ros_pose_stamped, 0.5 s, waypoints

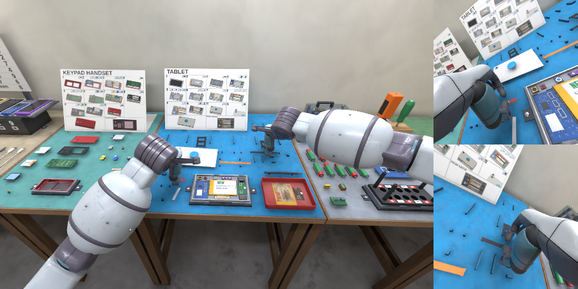R 916 -190 15, 5 4 -100, 99 -16 4, 3, tips 24 41 133, 27 75 135, 9 54 93. L 743 168 16, 4 1 -100, -99 -16 -4, 2, tips 24 -42 133, 27 -74 135, 8 -54 93. Base. Camera 237 3 555, 80 3 -60, 4 -100 0
right_pose: {position: {x: 0.9156, y: -0.1898, z: 0.0149}, orientation: {x: 0.761, y: 0.648, z: 0.033, w: 0.001}}
right_gripper: {position: 0.0029}
right_thumb: {thumb_x: 0.0241, thumb_y: 0.0414, thumb_z: 0.1329}
right_index: {index_x: 0.0267, index_y: 0.0751, index_z: 0.1352}
right_middle: {middle_x: 0.0088, middle_y: 0.0543, middle_z: 0.0929}
left_pose: {position: {x: 0.7433, y: 0.1682, z: 0.0164}, orientation: {x: -0.763, y: 0.646, z: -0.012, w: 0.014}}
left_gripper: {position: 0.0018}
left_thumb: {thumb_x: 0.0243, thumb_y: -0.0422, thumb_z: 0.1333}
left_index: {index_x: 0.0268, index_y: -0.0744, index_z: 0.1350}
left_middle: {middle_x: 0.0084, middle_y: -0.0544, middle_z: 0.0930}
base: {forward: 0.0000, left: 0.0000, turn_left: 0.000}

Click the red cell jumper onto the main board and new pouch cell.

right_pose: {position: {x: 0.9156, y: -0.1898, z: 0.0150}, orientation: {x: 0.758, y: 0.652, z: 0.033, w: 0.001}}
right_gripper: {position: 0.0027}
right_thumb: {thumb_x: 0.0240, thumb_y: 0.0408, thumb_z: 0.1327}
right_index: {index_x: 0.0267, index_y: 0.0754, index_z: 0.1355}
right_middle: {middle_x: 0.0088, middle_y: 0.0540, middle_z: 0.0925}
left_pose: {position: {x: 0.7430, y: 0.1672, z: 0.0078}, orientation: {x: -0.763, y: 0.646, z: -0.012, w: 0.015}}
left_gripper: {position: 0.0019}
left_thumb: {thumb_x: 0.0242, thumb_y: -0.0420, thumb_z: 0.1334}
left_index: {index_x: 0.0268, index_y: -0.0745, index_z: 0.1350}
left_middle: {middle_x: 0.0089, middle_y: -0.0546, middle_z: 0.0923}
base: {forward: 0.0000, left: -0.0004, turn_left: 0.000}
